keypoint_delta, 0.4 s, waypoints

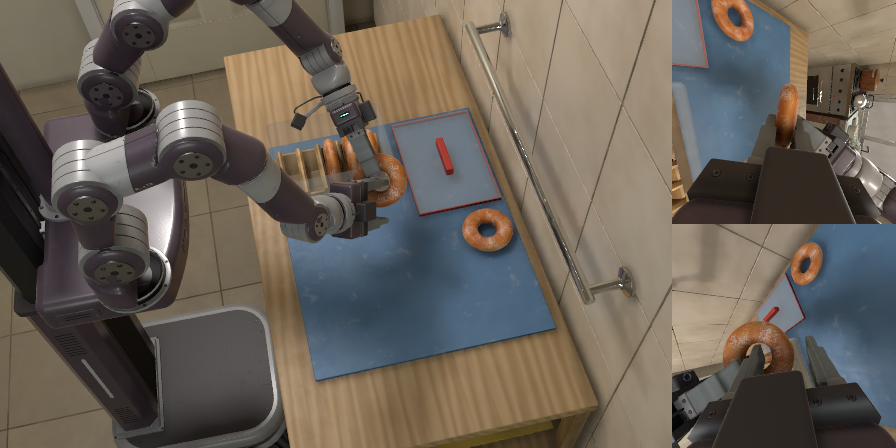R -13 1208 865, 54 61 58, -5 71 -70, 60. L -24 1169 915, 37 63 -68, -6 -72 -69, 24. Base. Camera 1392, -6 83 56, 100 8 0

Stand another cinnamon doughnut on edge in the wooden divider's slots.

R499500500500500501500501501 L500501500501502503500496496 B500500500
